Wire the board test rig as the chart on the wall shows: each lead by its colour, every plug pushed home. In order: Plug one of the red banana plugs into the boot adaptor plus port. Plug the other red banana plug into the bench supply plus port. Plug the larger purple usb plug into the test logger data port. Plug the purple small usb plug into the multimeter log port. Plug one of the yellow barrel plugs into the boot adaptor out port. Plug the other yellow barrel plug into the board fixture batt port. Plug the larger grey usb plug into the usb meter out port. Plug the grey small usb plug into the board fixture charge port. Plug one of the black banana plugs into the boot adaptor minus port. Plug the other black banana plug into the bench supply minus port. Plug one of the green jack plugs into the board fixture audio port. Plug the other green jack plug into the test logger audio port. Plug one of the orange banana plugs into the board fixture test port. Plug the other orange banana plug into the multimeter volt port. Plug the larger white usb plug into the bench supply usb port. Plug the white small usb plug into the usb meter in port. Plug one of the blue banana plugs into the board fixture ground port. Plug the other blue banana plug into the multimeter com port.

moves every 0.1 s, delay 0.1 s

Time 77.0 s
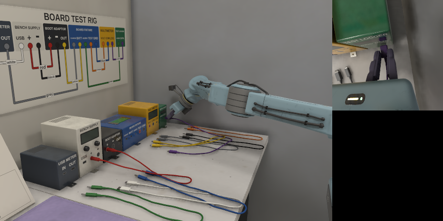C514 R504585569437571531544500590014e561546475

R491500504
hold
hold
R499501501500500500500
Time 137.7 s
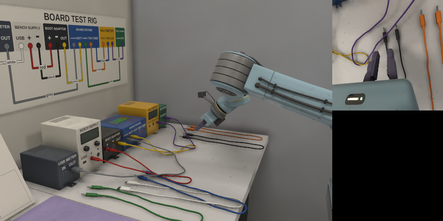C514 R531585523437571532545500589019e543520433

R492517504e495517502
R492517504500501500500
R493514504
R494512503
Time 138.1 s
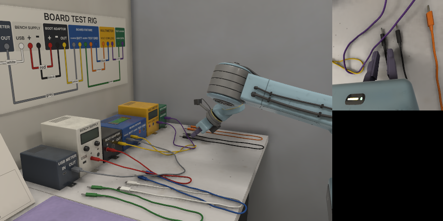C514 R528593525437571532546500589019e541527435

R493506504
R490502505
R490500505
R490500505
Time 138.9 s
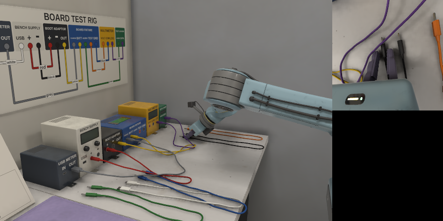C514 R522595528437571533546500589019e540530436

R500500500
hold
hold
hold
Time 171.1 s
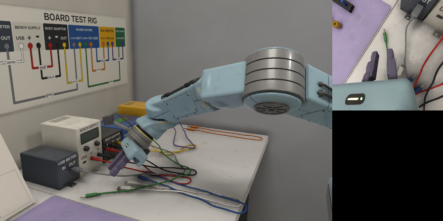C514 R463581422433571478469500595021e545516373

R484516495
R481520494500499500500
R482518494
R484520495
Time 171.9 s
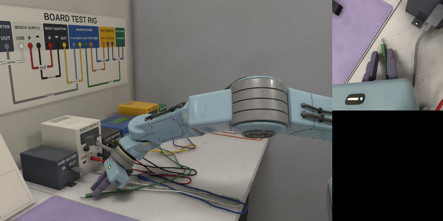C514 R452595418433571478468500595021e540528376

R500501500
R500500500500500500479
hold
hold
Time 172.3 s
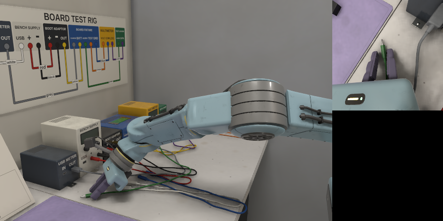C514 R451595418433571478468500595013e540529376

hold
hold
hold
hold
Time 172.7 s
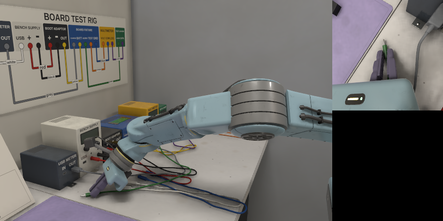C514 R451595418433571478468500595008e540529376

hold
R500491500
R500482500
R502471504e505484500
R505467511
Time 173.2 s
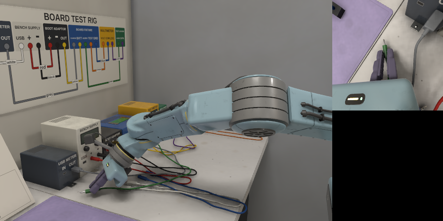C514 R451591418433571478468500595008e540527376

R511473525
R517483540500501500500
R521493549500504500500
R522498549500507500500e497495520
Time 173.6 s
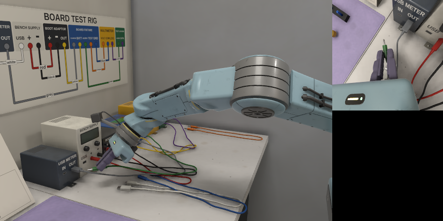C514 R456580428433571478469500595008e542519381

R521500548500509499500e497498518
R521500548500509499500e497498521
R522500550500510500500e497498524
R521500549500510500500e497499524
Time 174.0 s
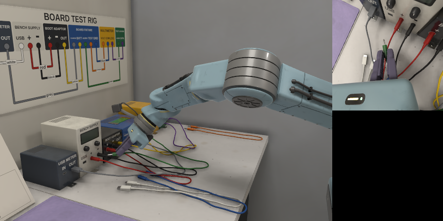C514 R467579453431571488482500598008e540516393

R521500549500509500500e498499526
R521500550500509500500e498501527
R521500550500509500500e499502528
R522500549500509500500e499502529
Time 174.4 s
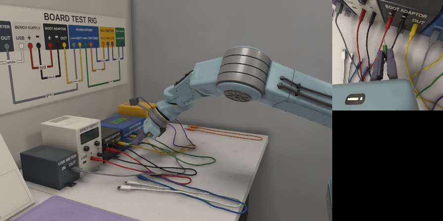C514 R475580471430571496495500600008e539516402

R522500549500509500500e500502529
R521500549500509500500e501503530
R521500549500510500500e502505531
R522499549500510500500e503505531
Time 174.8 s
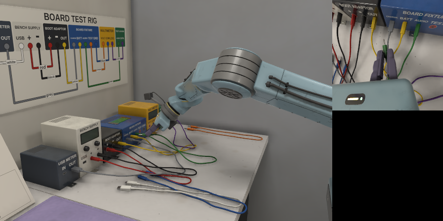C514 R484579493430571506508500600008e539517415

R522499549501509500500
R522500550501509500500
R521500549500509500500
R522500549500509500500
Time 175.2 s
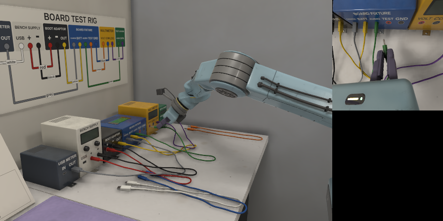C514 R494579515431571516522500597008e541520429

R522500550500509500500e508512534
R522500549500509500500
R521500549500510500500
R520501548501509501500
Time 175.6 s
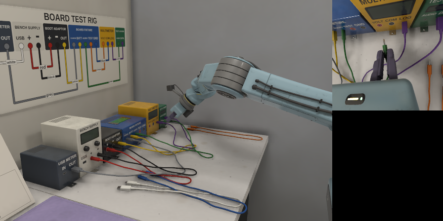C514 R503579536434571525535500594008e545524445

R514506541501505501500
R507512532500502500500
R500512519
R497511509
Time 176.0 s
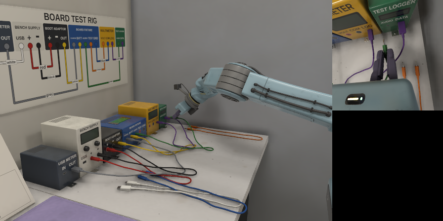C514 R509582554436571530543500590008e551530459

R496507504
R498505502
hold
hold
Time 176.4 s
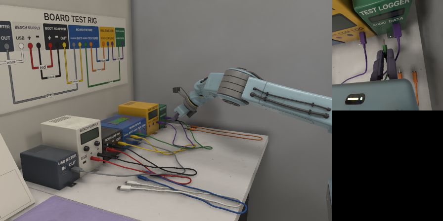C514 R508586557437571531544500590008e553533462

hold
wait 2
R494500503
R489500505
R489501505
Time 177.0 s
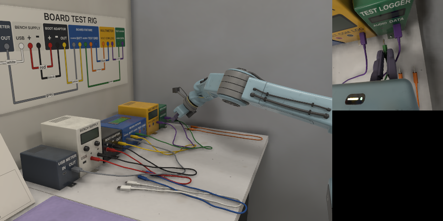C514 R506586558436571530543500590008e553535463

R491500504
R492500504
R493500504
R492500504
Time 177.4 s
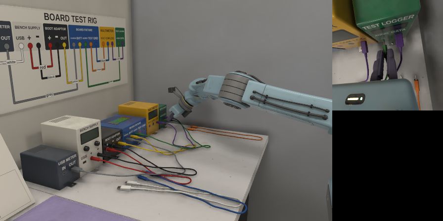C514 R503586559437571530543500590008e555537466

R492500504
R491499504
R491500504
R491500504
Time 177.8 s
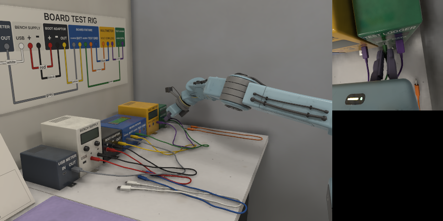C514 R500586561437572530543500590008e556539469

R491500505
R493499503
hold
hold
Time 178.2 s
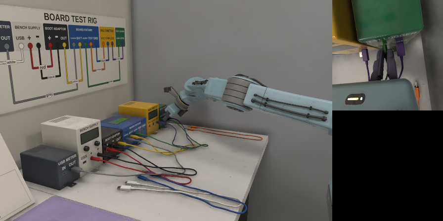C514 R499586561437572529543501590008e557540470

R499501501500500500500
hold
hold
hold
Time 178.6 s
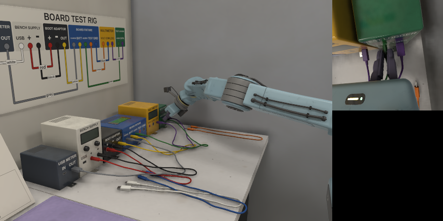C514 R499586561437572529543501590008e557539470

R500500500
hold
hold
hold
R500501500500500500510
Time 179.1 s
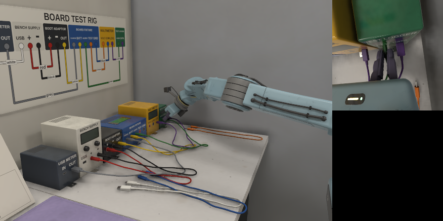C514 R499586561437572529543501590008e557539469

R500501500500500500507
hold
hold
R501498500
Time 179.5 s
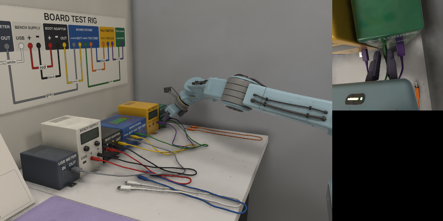C514 R499586561437572529543501590016e557539469

R503492499501501501500
R508486498501501502500
R518482493
R527483490500501500505
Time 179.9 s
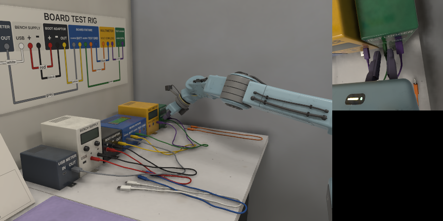C514 R501583561437571531544500590016e556536467

R533488487
R537495487500501500500
R540499488
R540501489e499486490
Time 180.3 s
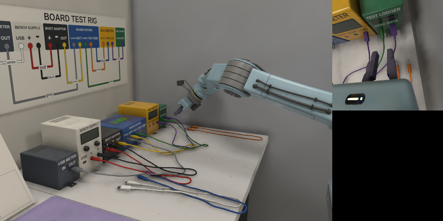C514 R515578556437571532545500589021e553525460

R540502489500501499500
R538503489
R535503490500501500500
R530506493
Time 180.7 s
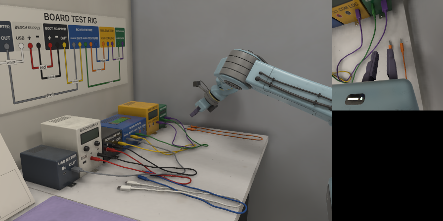C514 R532578551437571533546500589021e553519457

R516507497
R505507500
R500504501
hold
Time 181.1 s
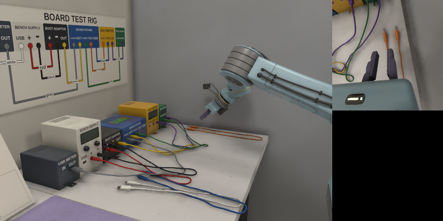C514 R540581549437570533546500589021e554517457

R500500500
hold
hold
R499501501
R492508504
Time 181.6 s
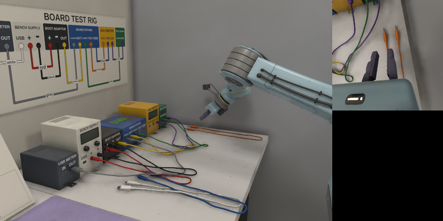C514 R540581549437571533546500589021e554517457

R486515507
R483519508
R484519508
R485520508
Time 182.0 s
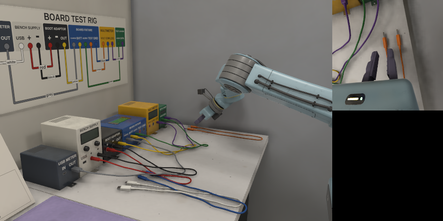C514 R533588552437571533546500589021e553525460

R488519507
R492514505
R495508502
R498504501
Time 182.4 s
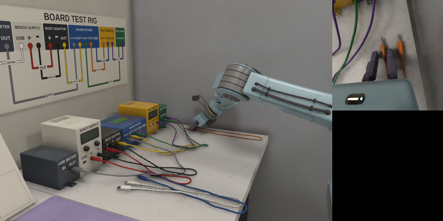C514 R529594555437571533547500589021e553530462

R499501500
hold
R500499500500500500479
R500500500
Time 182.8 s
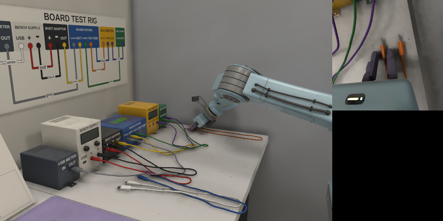C514 R529595555437571533547500589021e553530462

hold
hold
hold
hold
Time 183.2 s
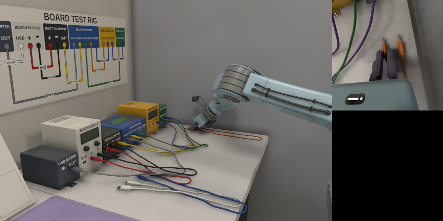C514 R529595555437571533547500588009e553530462

hold
hold
R500491500e499498498
R499481499
R497471496
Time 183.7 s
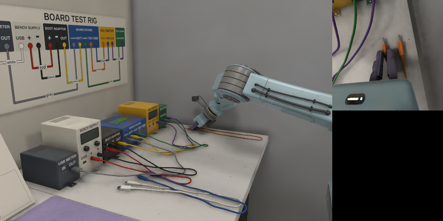C514 R529594555437571533547500589009e553530461

R493467492
R484472482
R476484473
R471493468
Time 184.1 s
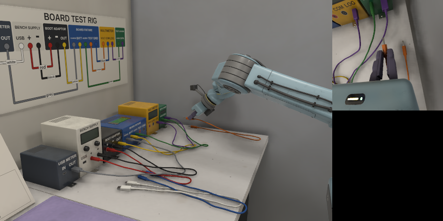C514 R525581551437571533546500589009e552522456

R471498467500499500500e485498468
R470500466e485501468
R470501467e487500468
R471500467500499500500e489500469
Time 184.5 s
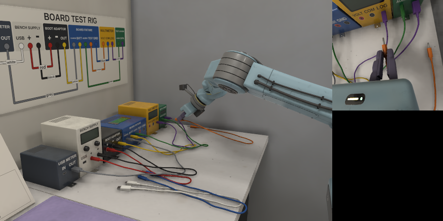C514 R512579536437571532546500589009e545520442

R471500467
R470501466500499500500
R470502467
R471507474500499500500
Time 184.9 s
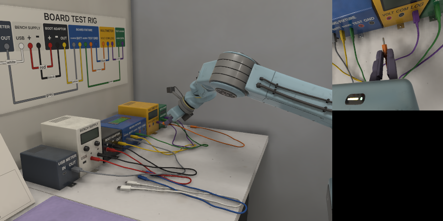C514 R500580522437571532544500590009e541520428

R474512482
R482513491
R489510498
R495507501
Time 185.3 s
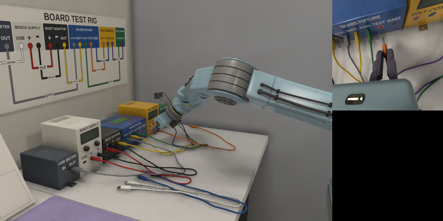C514 R488584513437571531544500590009e538524422

R498504501
R499502500
hold
hold
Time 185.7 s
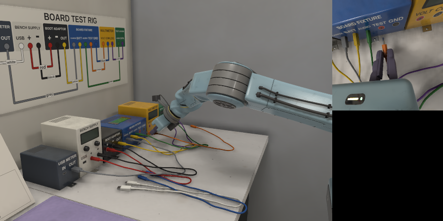C514 R487586514436571531544500590009e538525422

hold
hold
R495500502
R491500504e498509504
R491501505e499507504
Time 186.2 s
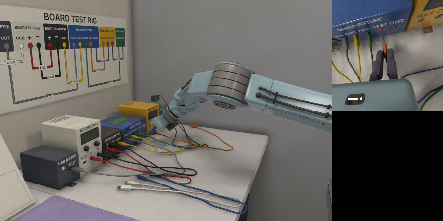C514 R485586515436571531544500590009e538527423

R493500504e500504504
R493499504
R493500503
R492500504
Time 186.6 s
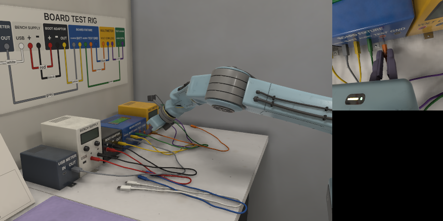C514 R482586516436571531544500590009e538528425

R492500504
R490500505
R490500505
R491500505
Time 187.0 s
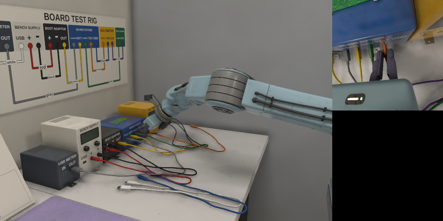C514 R480586518437571530543500590009e538530428

R490500505
R493500503
hold
hold
R499501501500500500500
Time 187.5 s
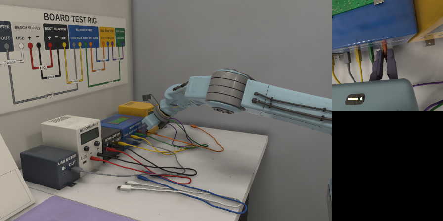C514 R479586518437572530543500590009e538530428

hold
hold
hold
R500500500
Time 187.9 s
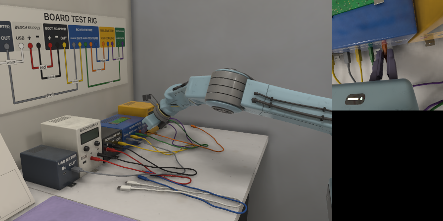C514 R479586518437572530543500590009e538530428

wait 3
R500500500500500500510
R500500500500500500507
hold
hold
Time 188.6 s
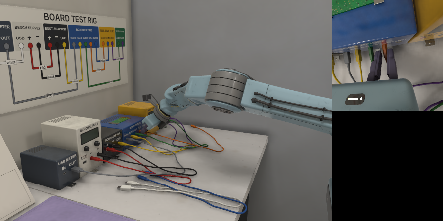C514 R479586518437572530543500590016e538530428

R500499500
R503494499501501501500
R508488499501501502500
R519482499
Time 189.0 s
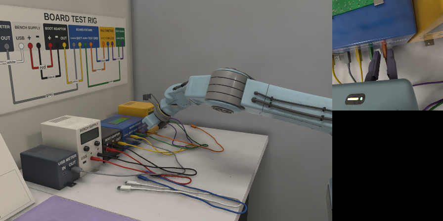C514 R480584518437571531544500590017e538528427

R529481503500500500505
R535487512
R539495521500501500500
R541500525499502500500e507494519
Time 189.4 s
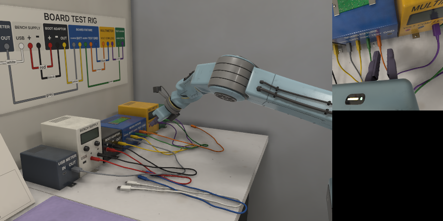C514 R492578521436570531544500590017e541520429

R540500525
R539501526500501499500
R540501527500502500500
R540501526
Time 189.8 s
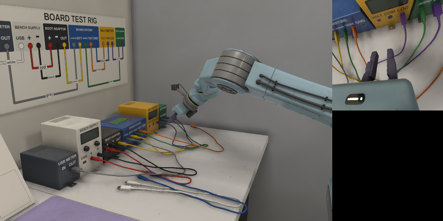C514 R508578531437571532546500589022e544518436

R540501526500501500500
R540501526e512500527
R539501526500502500500
R540501527
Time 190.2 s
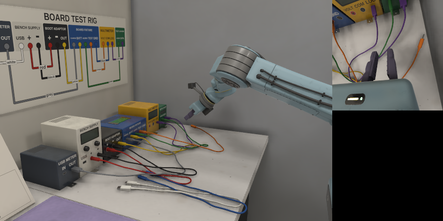C514 R527578543438571534548500588022e551517451

R539501526500501500500
R533503524500501499500
R523504520500501499500
R511506513
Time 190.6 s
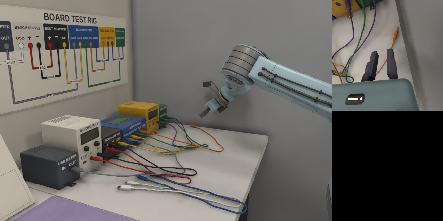C514 R543579554439571535549500587022e558517462

R503506507
R498504503
hold
hold
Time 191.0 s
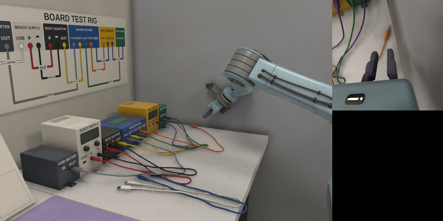C514 R544581557439571535549500587022e558519464

hold
hold
R496500499500506500507
R492500499500511500500
R490501498500514500500e485507482
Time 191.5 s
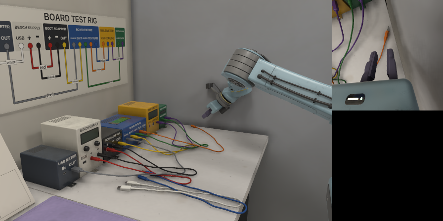C514 R542581557442571540556500583029e556519461

R492502499500515500500e484509481
R491502499500515500500e485509481
R492502500500516500500
R493504501500516500500
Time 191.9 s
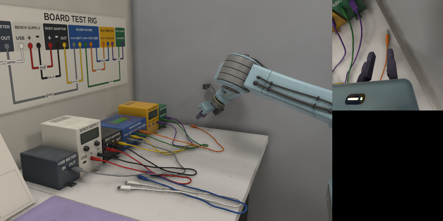C514 R539582557453571552574500567029e550523453

R493505502501516500500
R494506503501516500500
R496508504500516500500
R498508505500517500500
